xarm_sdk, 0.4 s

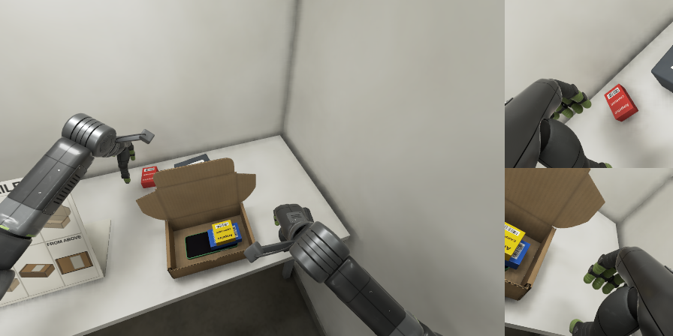R 357 -118 122, 14 -1 -99, 99 1 14, 49, tips 15 15 124, 21 79 125, 4 79 125, -12 79 121, -28 82 109. L 595 288 165, -1 10 -99, -99 -13 0, 77, tips 15 -1 124, 21 -93 125, 4 -93 125, -12 -94 121, -28 -95 107. Base. Head -7 46. Camera 72 -9 661, 69 -8 -72, -12 -99 0
right.set_servo_cartesian([356.8, -118.3, 121.9, 172.0, 0.4, 90.4])
right.set_gripper_position(436)
right.move_thumb(14.8, 14.9, 124.1)
right.move_index(20.8, 79.1, 125.2)
right.move_middle(4.1, 79.1, 125.0)
right.move_ring(-12.2, 79.3, 121.4)
right.move_little(-27.6, 81.6, 109.2)
left.set_servo_cartesian([595.1, 287.9, 165.4, -179.9, 5.9, -82.6])
left.set_gripper_position(679)
left.move_thumb(14.7, -1.2, 124.3)
left.move_index(20.7, -92.5, 125.5)
left.move_middle(4.4, -93.1, 125.2)
left.move_ring(-12.2, -93.5, 121.4)
left.move_little(-27.8, -94.6, 107.2)
base.move(0.0, 0.0, 0.0)
head.move(-6.9, 45.7)

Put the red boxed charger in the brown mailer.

right.set_servo_cartesian([357.1, -118.6, 121.4, 172.0, 0.3, 90.4])
right.set_gripper_position(439)
right.move_thumb(14.9, 14.6, 124.1)
right.move_index(20.8, 79.3, 125.2)
right.move_ring(-12.2, 79.5, 121.5)
right.move_little(-27.7, 81.7, 109.2)
left.set_servo_cartesian([668.5, 279.1, 110.8, -179.9, 5.2, -83.1])
left.set_gripper_position(794)
left.move_thumb(14.7, 6.5, 124.3)
left.move_index(20.7, -100.3, 125.6)
left.move_middle(4.3, -100.0, 125.2)
left.move_ring(-12.2, -100.5, 121.5)
left.move_little(-27.5, -98.9, 105.2)
base.move(0.1, -0.1, 0.0)
head.move(-7.0, 45.7)
